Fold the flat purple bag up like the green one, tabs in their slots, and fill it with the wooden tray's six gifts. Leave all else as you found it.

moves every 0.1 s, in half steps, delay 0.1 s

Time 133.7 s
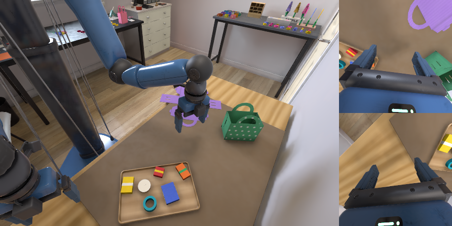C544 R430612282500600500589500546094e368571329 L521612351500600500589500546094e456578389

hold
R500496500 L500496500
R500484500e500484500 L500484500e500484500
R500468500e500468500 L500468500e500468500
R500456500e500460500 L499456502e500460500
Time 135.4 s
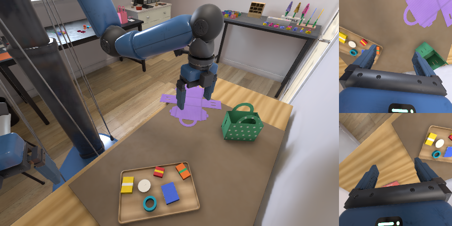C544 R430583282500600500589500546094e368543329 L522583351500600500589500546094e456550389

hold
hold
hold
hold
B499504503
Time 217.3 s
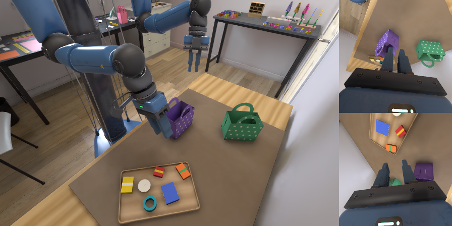C544 R498596327536591478443540571040e411554383 L527580402497592461600499490016e471555470

R505488460510594465504 L528454535497458502500
R504490461509594463500 L516476516498478501500
R504490461509592463504 L505492504
R501490461510592460500
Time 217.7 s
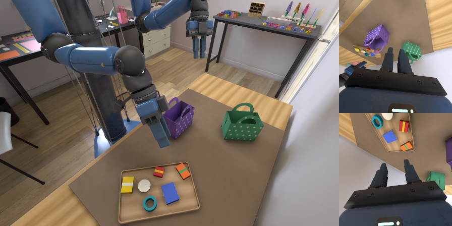C544 R499593318537582457515540590048e409554385 L532572408506591460599500516016e470555472

R501492461509590458504 L500500500
R499494462510588456500
R501498465508584452500
R501500472504568459500
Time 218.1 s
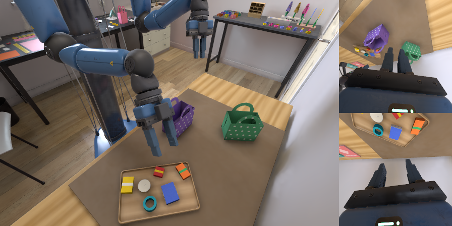C544 R499592310528575440578518560052e412553384 L532572408506591460599500516016e471555472

R500502479502548467500
R500500488501526481500
R498500497501508493503
hold
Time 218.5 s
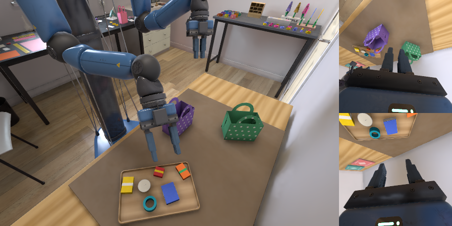C544 R499592306523571433594500533052e415553383 L532572408506591460599500516016e471555472

R498500501
hold
hold
hold
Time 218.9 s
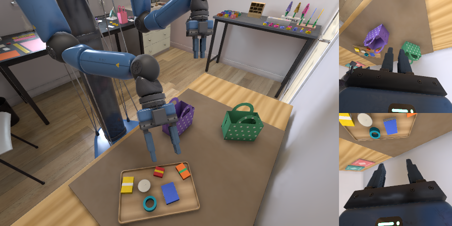C544 R499592306524571434594500534055e415553383 L532572408506591460599500515016e471555472

hold
R500502500 L500502500
R500514500e502514499 L500514500e500514500
R500528500e502532499 L500530500e500532500
R500542500e500542500 L500542500e498542501
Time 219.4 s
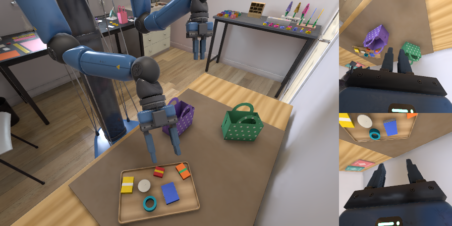C544 R499595306524571434594500534055e415554383 L532574408506591460599500515016e471556472

R500552500e500542500 L500550500e495542503
R500550500e500540500 L500550500e495540503
R500542500e500540500 L498542501e498540501
R500536500e502540499 L498536501e500540500
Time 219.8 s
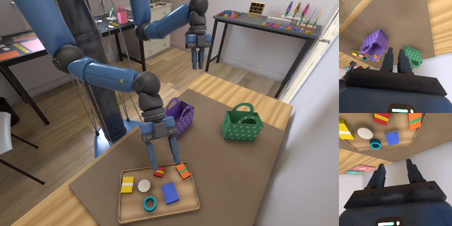C544 R499605306524571434594500534055e415563383 L533585408506591460599500516016e470566472

R498538501e500540500 L500538500e500540500
R500536500e500540500 L500536500e502540499
R500538500e500540500 L500538500e500540500
R500538500e500540500 L500538500e500540500
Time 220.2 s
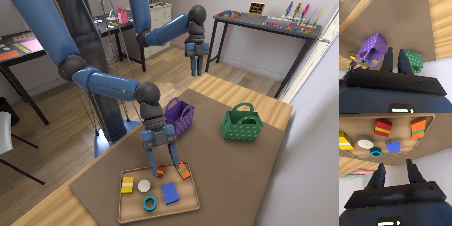C544 R499614306524571434594500534055e415572383 L532594408506591460599500516016e470574472

R500532500e500540500 L500532500e502540499
R500518500e500532500 L500518500e505532497
hold
hold
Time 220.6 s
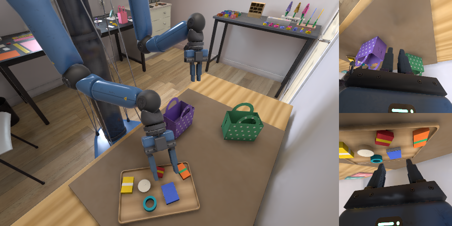C544 R499620306524571434594500534055e415580383 L532599408506591460599500515016e471583472

hold
hold
hold
R504528486
R507552476498500501500
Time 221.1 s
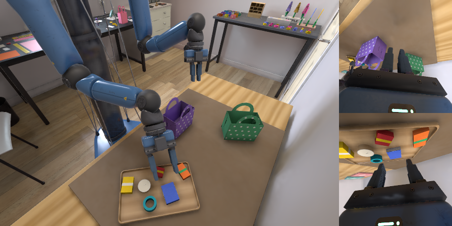C544 R499619306524571434594500534055e415580383 L532599408506591460599500515016e471583472

R507550476
R507536480500500500497
R505522488500500500496
R502510495
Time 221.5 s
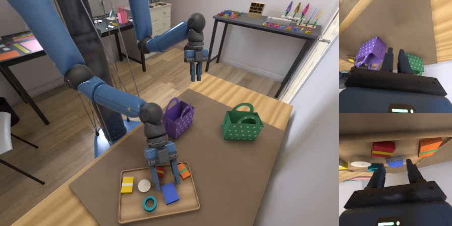C544 R501630301523571433594501534055e418579380 L533599408506591460599500516016e471583472

hold
R500500500500500500497
R500500500
R500500500500500500497
